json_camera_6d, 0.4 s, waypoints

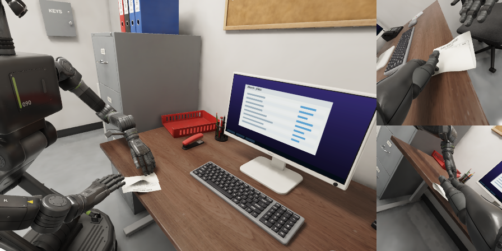R -303 278 709, 11 69 72, 30 -71 63, 30, tips 56 104 75, 27 144 96, 4 153 102, -18 145 97, -40 123 85. L -227 200 911, -1 97 25, -75 -18 64, 0, tips 55 -104 74, 21 -107 124, 3 -105 125, -13 -107 122, -32 -103 103. Camera 1285, 2 -92 -39
{"right": {"position": [-0.303, 0.278, 0.709], "rotation": [-0.946, -0.145, 0.289, 0.303, -0.712, 0.633], "gripper": 0.030, "thumb": [0.056, 0.104, 0.075], "index": [0.027, 0.144, 0.096], "middle": [0.004, 0.153, 0.102], "ring": [-0.018, 0.145, 0.097], "little": [-0.040, 0.123, 0.085]}, "left": {"position": [-0.227, 0.200, 0.911], "rotation": [-0.660, 0.183, -0.729, -0.751, -0.177, 0.636], "gripper": 0.000, "thumb": [0.055, -0.104, 0.074], "index": [0.021, -0.107, 0.124], "middle": [0.003, -0.105, 0.125], "ring": [-0.013, -0.107, 0.122], "little": [-0.032, -0.103, 0.103]}}

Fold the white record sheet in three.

{"right": {"position": [-0.303, 0.278, 0.710], "rotation": [-0.946, -0.145, 0.289, 0.303, -0.712, 0.634], "gripper": 0.029, "thumb": [0.056, 0.104, 0.075], "index": [0.027, 0.144, 0.096], "middle": [0.004, 0.153, 0.102], "ring": [-0.017, 0.145, 0.097], "little": [-0.040, 0.123, 0.085]}, "left": {"position": [-0.228, 0.202, 0.914], "rotation": [-0.656, 0.184, -0.732, -0.754, -0.192, 0.628], "gripper": 0.000, "thumb": [0.055, -0.104, 0.074], "index": [0.022, -0.106, 0.125], "middle": [0.005, -0.105, 0.128], "ring": [-0.013, -0.107, 0.121], "little": [-0.032, -0.103, 0.103]}}
